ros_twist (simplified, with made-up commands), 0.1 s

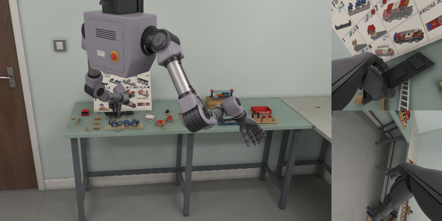R 321 -551 192, -23 -61 -76, 95 2 -30, 96, tips 15 -12 123, 26 105 124, 5 106 125, -16 106 122, -40 102 103. L 419 486 27, -3 0 -100, -42 -91 1, 47, tips 15 -16 124, 23 -78 125, 5 -78 125, -12 -41 57, -27 -38 53. Base. Camera -1027 -1048 934, 73 56 -39, 61 -79 2

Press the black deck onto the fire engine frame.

right_twist: {linear: {x: 0.000, y: 0.000, z: 0.000}, angular: {x: 0.00, y: 0.00, z: 0.00}}
right_gripper: {position: 0.096}
right_thumb: {thumb_x: 0.000, thumb_y: 0.000, thumb_z: 0.000}
right_index: {index_x: 0.000, index_y: 0.000, index_z: 0.000}
right_middle: {middle_x: 0.000, middle_y: 0.000, middle_z: 0.000}
right_ring: {ring_x: 0.000, ring_y: 0.000, ring_z: 0.000}
right_little: {little_x: 0.000, little_y: 0.000, little_z: 0.000}
left_twist: {linear: {x: -0.037, y: -0.048, z: 0.110}, angular: {x: -0.07, y: -0.03, z: -0.09}}
left_gripper: {position: 0.032}
left_thumb: {thumb_x: 0.000, thumb_y: 0.000, thumb_z: 0.000}
left_index: {index_x: 0.000, index_y: 0.000, index_z: 0.000}
left_middle: {middle_x: 0.000, middle_y: 0.000, middle_z: 0.000}
left_ring: {ring_x: 0.000, ring_y: 0.000, ring_z: 0.000}
left_little: {little_x: -0.002, little_y: -0.008, little_z: -0.017}
cmd_vel: {linear: {x: 0.000, y: 0.000}, angular: {z: 0.00}}
